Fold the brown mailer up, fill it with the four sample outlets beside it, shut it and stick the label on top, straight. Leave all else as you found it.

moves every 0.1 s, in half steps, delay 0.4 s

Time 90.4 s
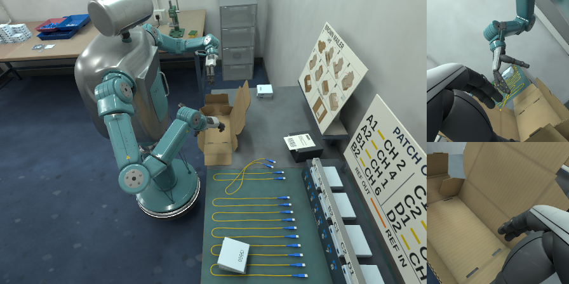C547 R479677428478591536592507539096t515488623i521606624m504606626e419645348 L484659501501591459497541591060t515491624i521416625m504415626e436648588

R516528448535496510500 L510556402536496494500
R514528454534496512500 L506564412534494494500
R513530464534498512500 L502572442523496494500
R510532477534502512500 L501580472
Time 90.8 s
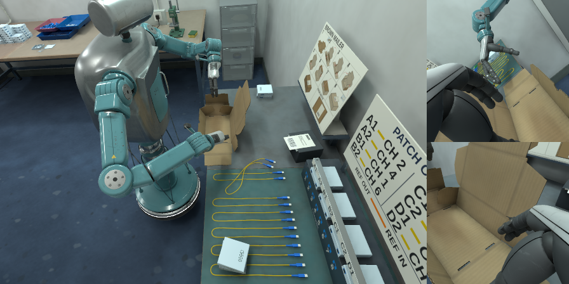C547 R482681418471579554590504543096t515488623i521606624m504606626e413640344 L486663484503598480496520598060t515491624i521416625m504415626e451649576

R506536491532506512500 L499584494502500498500
R507538497532510514500 L498584500
R506542499532510516500 L500582500
R506538499528510515500 L500578500
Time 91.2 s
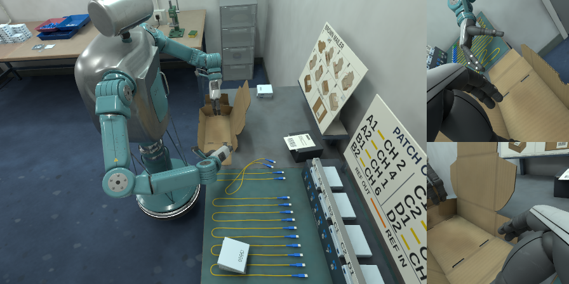C547 R485688409464556574590500544096t515488623i521606624m504606626e412650349 L488679469507600501494500600060t515491624i521416625m504415626e461653556

R504524501517506509500 L500556500
L498532500
L498518500
R500500500500500500500 L500520502
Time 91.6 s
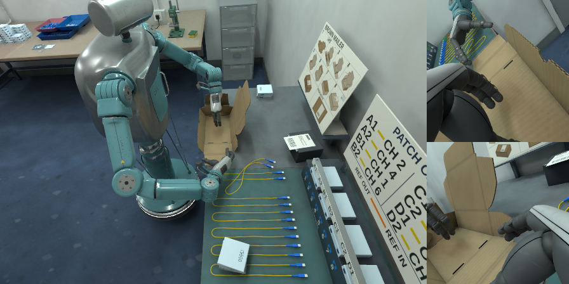C547 R486694409465536586592499538096t515488623i521606624m504606626e413657355 L488695469507600501494500600060t515491624i521416625m504415626e457658556

L500522502i500498500
L499522504t501499500
Li500496500
Li501496501
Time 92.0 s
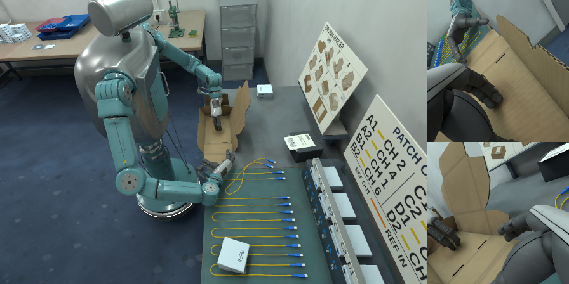C547 R486696410465531588593500537096t515488623i521606624m504606626e414660358 L488700469508600500494501600059t515491624i521417625m504415626e454660556

Li501496501
Li501495501
Lt501498501
R504502499
Li500494501
Li500494500
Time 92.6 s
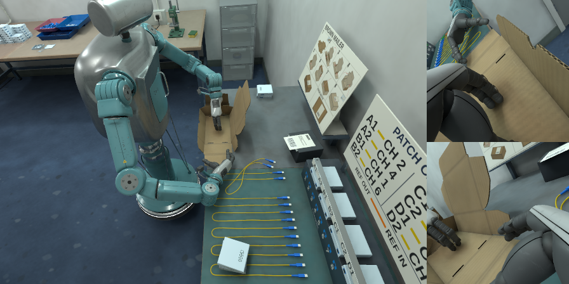C547 R486696410465531589593500536096t515488623i521606624m504606626e414660358 L488700468508600499494501600060t515491624i521418625m504415626e454660556

Lt501498500
R502500500 Li500493500
Rt500499500i500501500
Rt500493497i500508496m500504497
Rt498486493i500516491m500511493 Li501493500
Rt501481488i500521486m500520487
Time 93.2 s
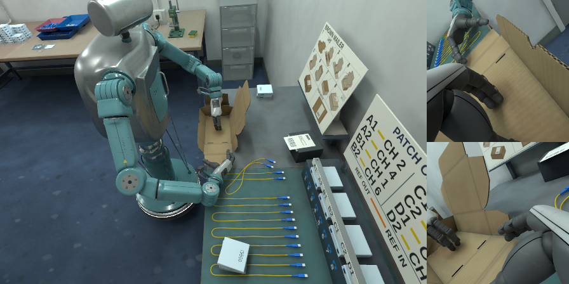C547 R486696410465531589593500537096t515488623i521606624m504606626e414660359 L488700469508600500494501600059t515491625i521417625m504415626e454660556

Rt502482487i500520485m500519486 Li501492500
Rt500488490
Rt501494494m500506494 Lt501499500i500492500
Rt500498497
Rt498500499i500500499
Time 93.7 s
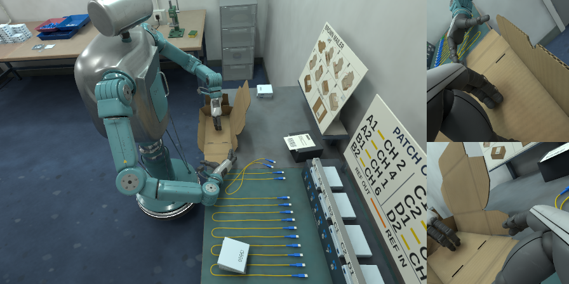C547 R486696410465531589593500536096t515472615i521622616m504621617e414660359 L488700469508600500494501600059t515490624i521417626m504415626e454660556

Ri505506496m501496506
Ri505508494 Li500491499
Rm501496506
Ri502506495m500498504
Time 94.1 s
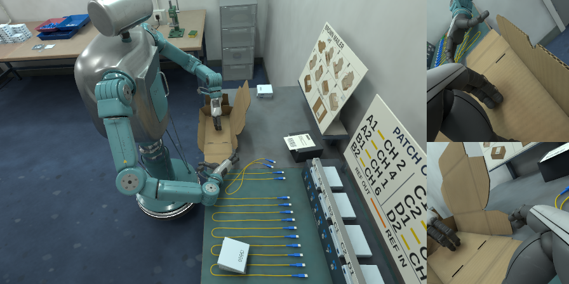C547 R486696410465531589593500536096t516464607i521630607m504630608e414660359 L488700469508600500494501600059t515490624i521417626m504415626e454660556

Rm500501502
Ri500504497m500502501 Li500497501
Ri500503497m500504500 Li500498501
Rm500504500 Li500500501
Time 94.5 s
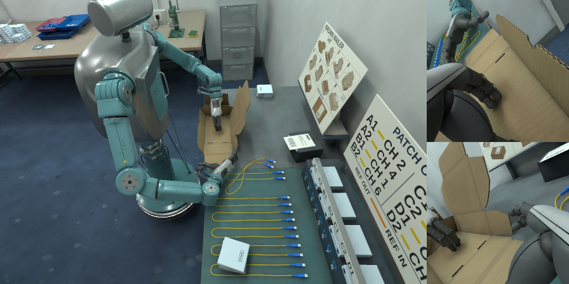C547 R486696409465531589593500536096t514464607i526637602m505626615e414660359 L488700469508600500494500600062t515491624i521411625m504416625e454660556

Rm500505499
Rm500505498 Lt501495500i500501500m500501500
Rm500505498 Lt501491500i500505500m500503499
Rm500505499 Lt501486499i500508500m500504499
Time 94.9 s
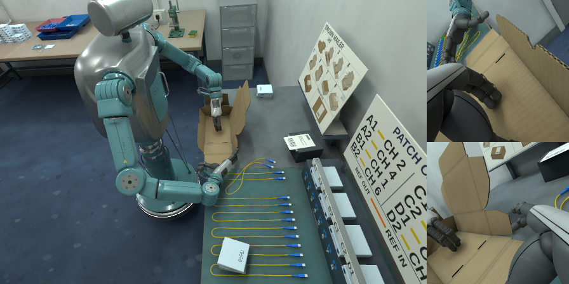C547 R486696410465531589593500536096t514464607i526642598m504629616e414660359 L488700469508600500494501600062t515491624i521411625m504415625e454660556

Rm500504499
R510508510502500500500m500504498 Lt501489500i500507500
R524518527506500503500m500505497 Lt501493500m500499500
R521520540508502503500m500505497 Lt501496500i500506500
R504512545506506503500m500504498 Lt501498500i500504500
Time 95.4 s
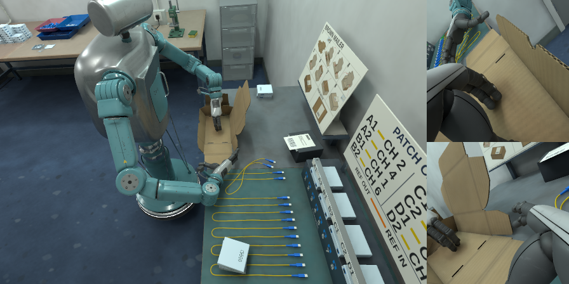C547 R486696410465531589593500536096t514464607i527643597m504636614e414660359 L488700469508600500494501600061t515491624i521412625m504418625e454660556

R486506546504512501500m500504498 Lt501499500m500498500
R474502540504520501500m500503498 Li500503501m500498501
R471500535504526503500e431504498 Lt501500501
R475500538504528503500m500501499e433504502 Li500502500
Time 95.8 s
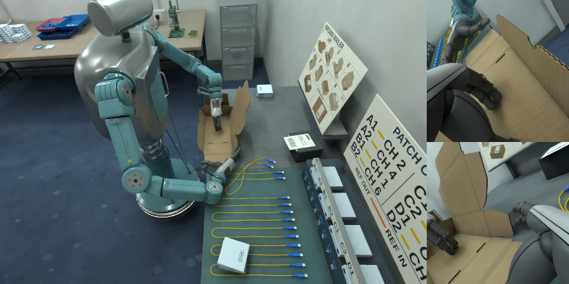C547 R490698416466527590593500536096t514464607i527643597m504643611e416664363 L488700468508600500494501600058t514488624i521412625m504418625e454660556

R484500544504526503500i501499502e446508508
R497500552503522505500i501498504e467508512 Lt501501500
R508498554503518505500e487510514
R514498557503514505500e496516520 Li500497501
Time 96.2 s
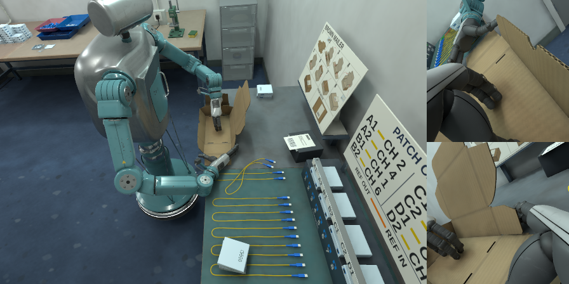C547 R485698424480524595598500521096t514464607i526644596m504646609e403666364 L488700468508600499494501600059t514489624i521413626m504416625e454660556

R515502552506512503500i501504495e501520527
R519502532508510499500i500504495
R518502515508508499500i500504494
R513504504508506499500i499504494
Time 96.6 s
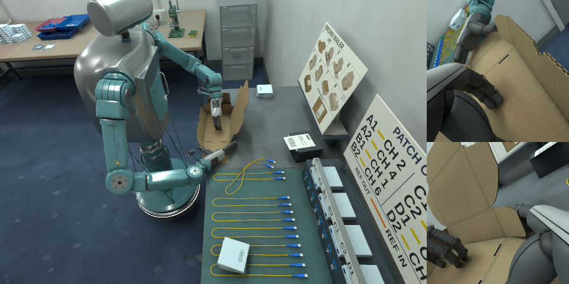C547 R485698432492522597600502507096t514464606i527642599m504647608e399666365 L488700469508600500494500600059t513493624i521421624m504417625e454660556

R508504501510504500500
R504508501512502500500
R502508502513500498500i500495507
R502510502i501492510
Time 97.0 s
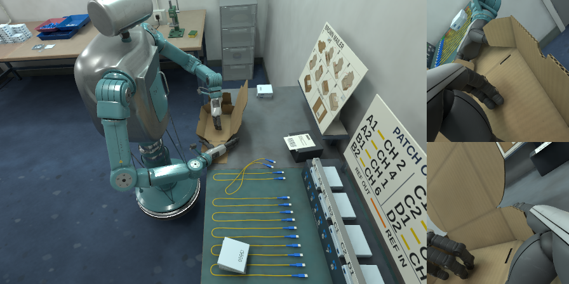C547 R488698440498517599600503501096t514464606i527645596m504647608e400670371 L488700469508600499494501600059t512493624i521421625m504416625e454660557

Ri501490511
Ri501491509
Ri500495504
R498508498509504497500i499502498 L498524500
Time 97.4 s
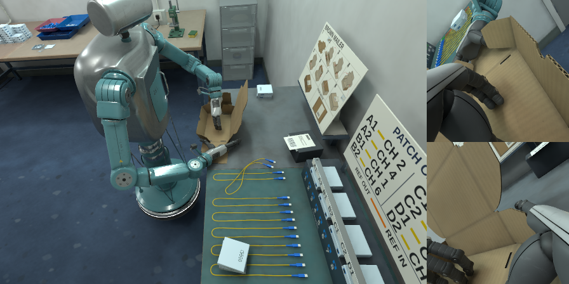C547 R489697439501514599600504498096t513464607i526647592m504647608e399671372 L488700469508600499494501600059t512493624i521421625m504416625e454660557

R492506486500516498500i499509490 L498528500
R484504485494520499500i498511488
R480498496494512497500i498510487
R482498511498502498500i499507490
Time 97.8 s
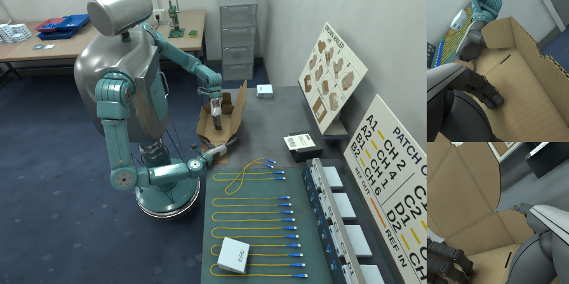C547 R489697439502515599600504498096t513464607i527636604m504647608e399671371 L488700469508600499494501600059t512493624i521421625m504416625e454660557

R480500519500494500500i500503496
R486502524500492500500i502496506
R495502526i504495507
R503502519i505492510
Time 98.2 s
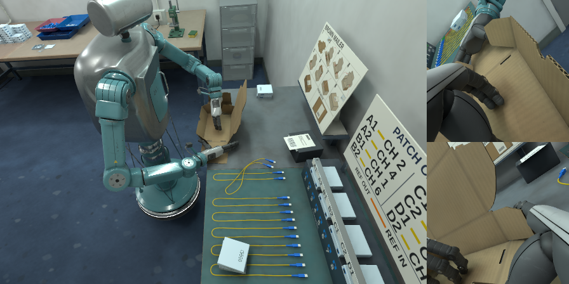C547 R487698438511520597599503488096t513464607i525647592m504647608e393669370 L488700469508600499494501600060t512494624i521422625m504416625e454660556

R503502509i505492509
Ri502494508
hold
hold
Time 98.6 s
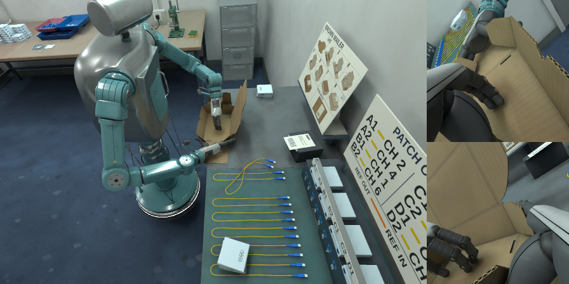C547 R483698442507520598600503492096t513464607i527647592m504647608e392669370 L488700469508600499494501600060t512494624i521423625m504416625e454660556

hold
Ri493505494
Ri489505494
R504502503i496503497
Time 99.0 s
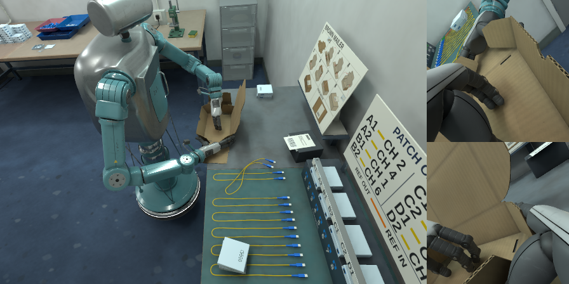C547 R483698443507520598600503492096t513464606i531641600m504647608e393670371 L488700469508600499494501600060t512494624i521423625m504416625e454660556

R506500499i503497503
R507498497502500500500i508496504m500501499
R509498497504498501500i505498502m500502498
R509500497506498501500i503501499m500502498
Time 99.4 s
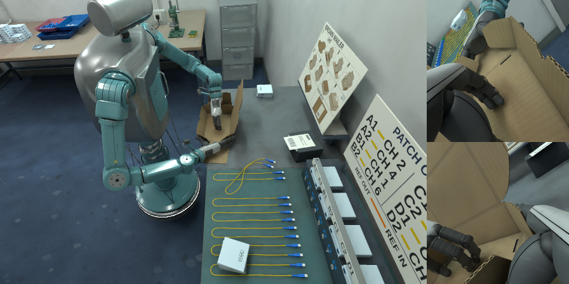C547 R483698443507520598600503492096t513464606i525644596m504647608e392670371 L488700469508600499494501600060t512494624i521423625m504416625e454660556

R510502500506498499500i502503498m500502497
R508502499506498499500i497496503m500493503 L497530504
R506502499508500501500t502500500i494492507m500488506
R506506499508500501500i494492506
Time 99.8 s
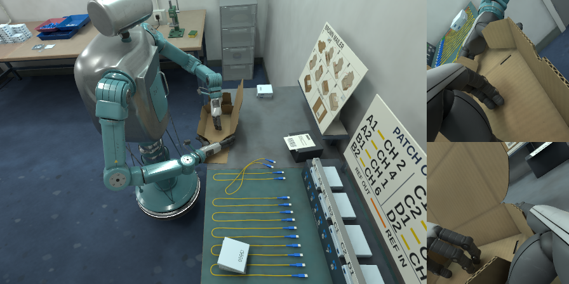C547 R484697443506519598600503493096t513464607i529642599m504648608e393670371 L488700469508600499494501600060t512494624i521423625m504416625e454660556

R504508501508500499500t502499499i496496501
R504510501509498497500t502499499i498498497
Ri500501497
Rt503502502i497491505m500478508
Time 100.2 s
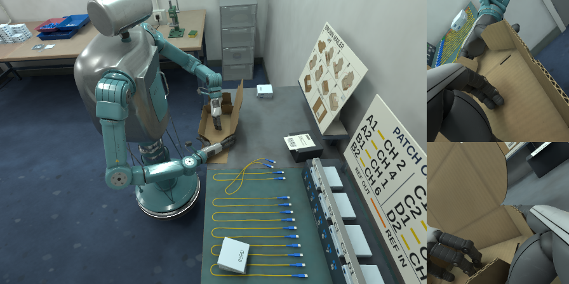C547 R485697443506514599600503494096t513464606i527638603m504642610e393672374 L488700469508600499494501600060t512494624i521422625m504416625e454660556

R504508501511498498500t502505504i498489508m500477508
Rt501505504i498491507
Rt500505504i501497503m500490503
Ri500498502m499494502
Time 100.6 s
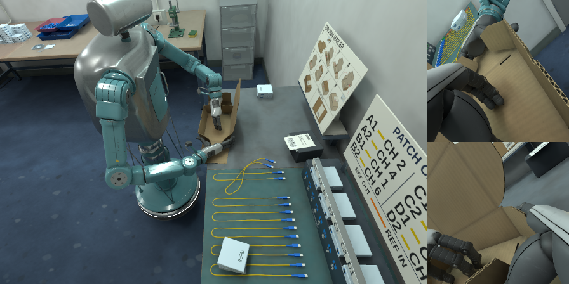C547 R485697442506514599600504494096t513463606i523634603m504637612e394672374 L488700469508600499494502600059t512494624i520422625m504416625e454660556

Rt501504503
hold
R502510502m500493502
hold
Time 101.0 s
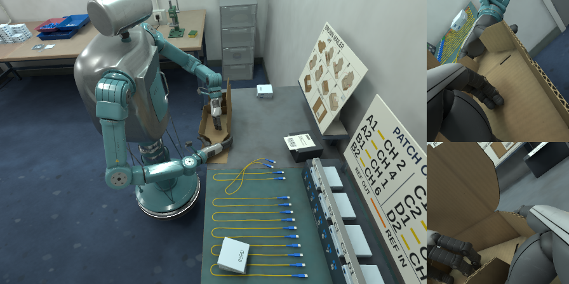C547 R485697442507514599600504493096t514465608i521625611m505622618e393672374 L488700469508600499494502600059t512494624i520422625m504416625e454660556

Rt501501500i500501499
Rt501500500
R502512500
Rt501503502
Rt501505503i500498501
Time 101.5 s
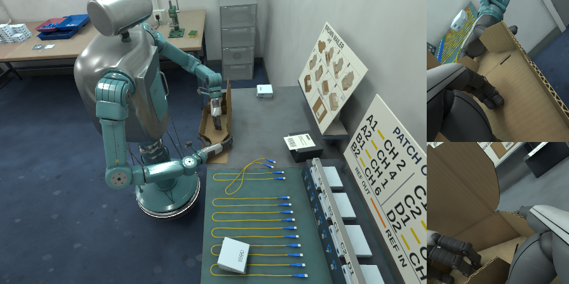C547 R485697442506513599600504493096t514466609i521623612m505622618e393672374 L488700469508600499494501600059t512494624i520422625m504416625e454660556

hold
Rt500503503
Rt500501501i500500501
Rm499492503
Rt491505505i502495505
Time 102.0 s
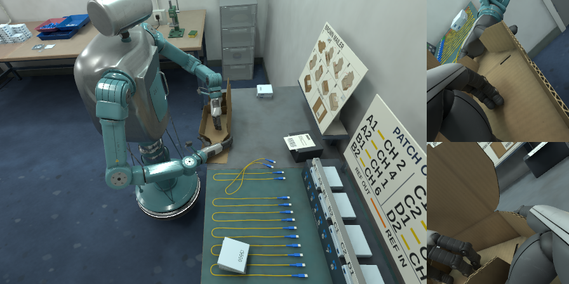C547 R485697442507514599600504493096t514466608i521624611m505622618e393672374 L488700469508600499494501600059t512494624i520422625m504416625e454660556

Rt492508507i504495505
Ri505494505m499493502
Rt500505503i504494504m499493502
Rt503502501i502494504m499492502
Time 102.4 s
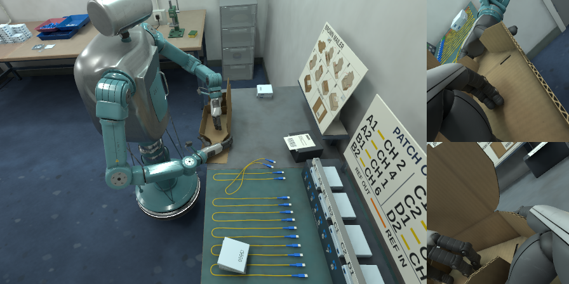C547 R485697442507514599600504493096t513467609i521623612m505622618e393672374 L488700469508600499494502600059t512494624i520422625m504416625e454660556

Ri500494504m498492502
Rt503501501i497494504
hold
hold
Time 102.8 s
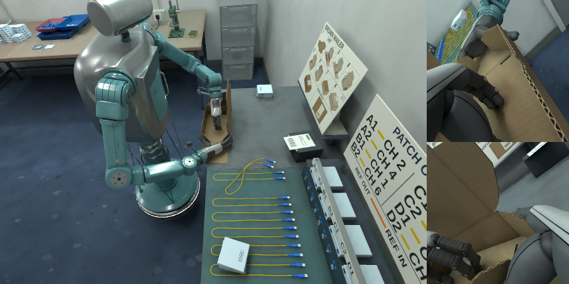C547 R486697442507513599600505492096t507471614i525621615m505621618e393672374 L488700469508600499494501600059t512494624i520422625m504416625e454660556

hold
Ri499496503m500505499
Ri498494504m500508498
Ri498494504m501510497
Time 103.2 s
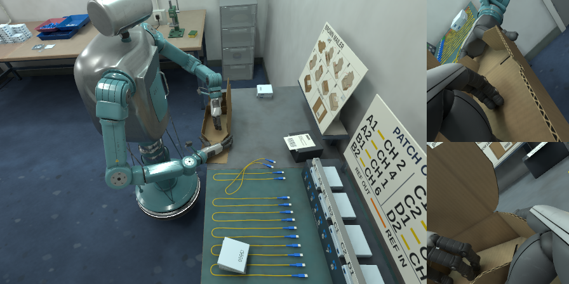C547 R486697442507513599600504492096t509472614i524622616m504620618e393672374 L488700469508600499494501600059t512494624i520422625m504416625e454660556

Ri497491505m500504498
Ri497488506m500498500
R499512504i498487507m500495501
hold
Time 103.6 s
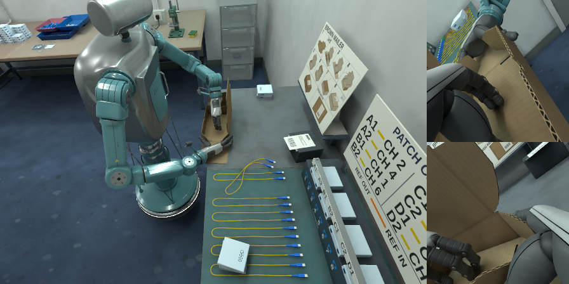C547 R486697442507513599600504492096t509472614i524625615m504624618e393672374 L488700469508600499494501600059t512494624i520422625m504416625e454660556

hold
hold
Rt500501500i501507495m500499501
Rt500499500i501508495
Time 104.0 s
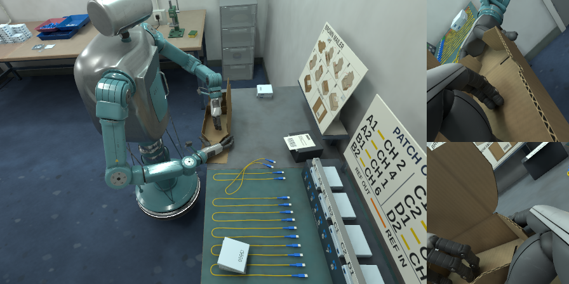C547 R486697442509513599599504491096t509470613i523622616m504626617e393672374 L488700469508600499494501600059t512494624i520422625m504416625e454660556

Rt500499500
Ri501506495
Rt500501500i500503498
Ri500497503
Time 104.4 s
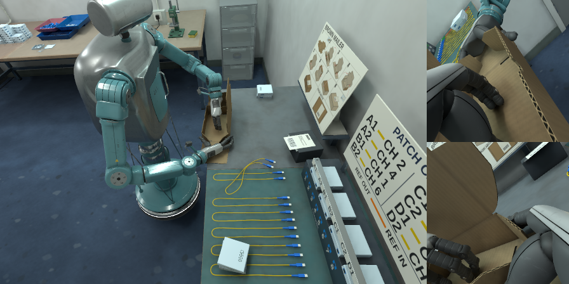C547 R486697442508513599600504491096t509471613i523624615m504624617e393672374 L488700469508600499494501600059t512494624i520422625m504416625e454660556

Rt500501500i499495504
Ri499494504
Ri499492505m500499499
hold
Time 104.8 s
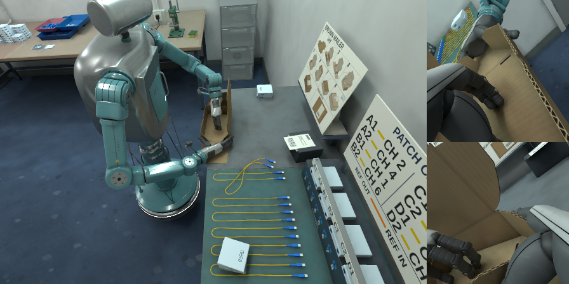C547 R485697442506514599600504493096t508470613i524631610m504624618e394671373 L488700469508600499494501600059t512494624i520422625m504416625e454660556

Ri499491506
Ri499493504m500501500
Ri499495504
hold
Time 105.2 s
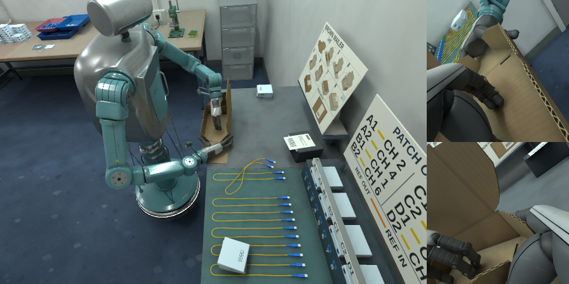C547 R486697442507514599600504492096t508469612i523626613m504623617e393672374 L488700469508600499494501600059t512494624i520422625m504416625e454660556

hold
Ri501502499
Ri500498501
R502510502i500495503
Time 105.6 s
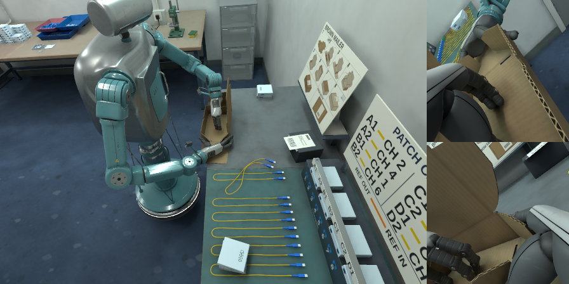C547 R486697442507514599600504492096t508470613i523624615m504624617e393672374 L488700469508600499494501600059t512494624i520422625m504416625e454660556

R506510501i500494504
R510510502i500494504
hold
hold
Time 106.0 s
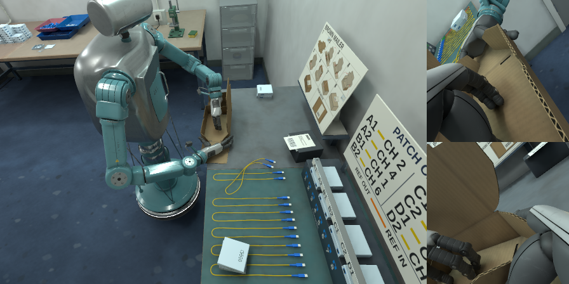C547 R485697442506514599600504493096t508470613i523625614m504624617e394671373 L488700469508600499494501600059t512494624i520422625m504416625e454660556

hold
hold
Ri501504497m500496505
Ri501508494
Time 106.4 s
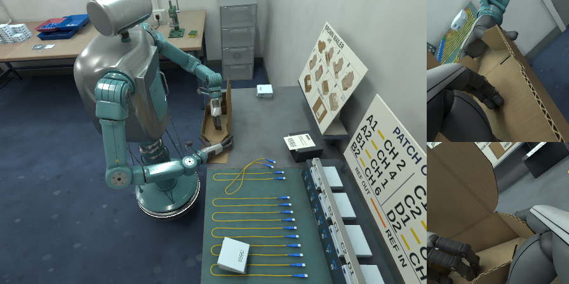C547 R486697442508514599600505492096t508470613i524624615m504624617e394672374 L488700469508600499494502600059t512494624i520422625m504416625e454660556

Ri501508494m500498504
Ri501509493m500503501
Ri500501499m500504500
Ri500496503m500505499
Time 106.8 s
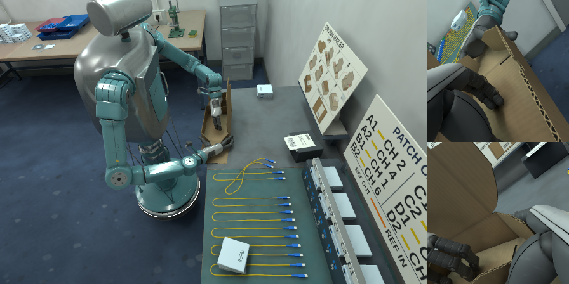C547 R486697442507514599600505492096t508470613i524625614m504623619e394672374 L488700469508600499494501600059t512494624i520422625m504416625e454660556

hold
Ri499495504m500501499
Ri499494504
Ri499494504
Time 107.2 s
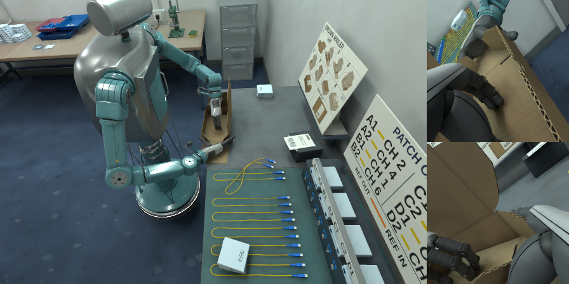C547 R486697442507514599600505492096t508470613i525632609m504625621e394672373 L488700469508600499494502600059t512494624i520422625m504416625e454660556

Ri499494504
Ri499494504
Rt500501500i501505497
R506510503t500500499
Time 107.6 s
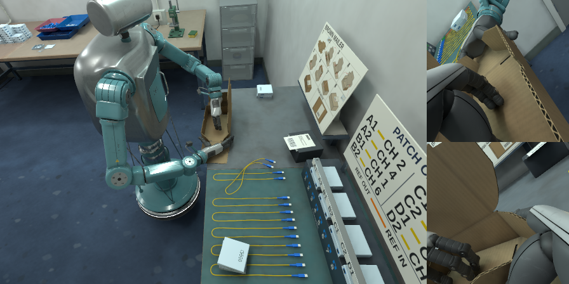C547 R486697442507514599600505492096t508470612i524627613m504627620e394672373 L488700469508600499494502600059t512494624i520422625m504416625e454660556

Rt500499500i503505496
Ri503505495
hold
Rt500501500i501506495
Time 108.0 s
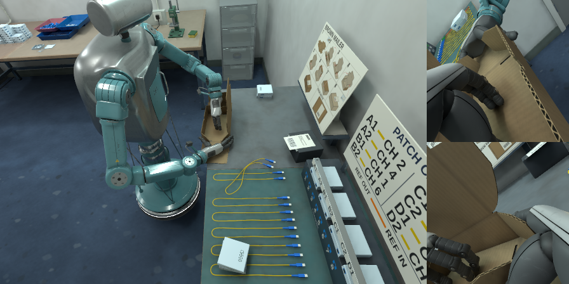C547 R486697442508514599600505492096t508470613i523624615m504627620e394672374 L488700469508600499494501600059t512494624i520422625m504416625e454660556

Ri499506495
hold
Ri499505495
Ri499505495
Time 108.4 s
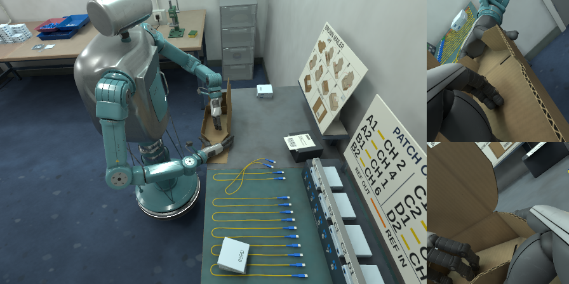C547 R486697442507514599600505492096t508469612i526628612m504627620e394671373 L488700469508600499494501600059t512494624i520422625m504416625e454660556

Ri499505495
Ri499505495
Ri501505495
Ri501503498
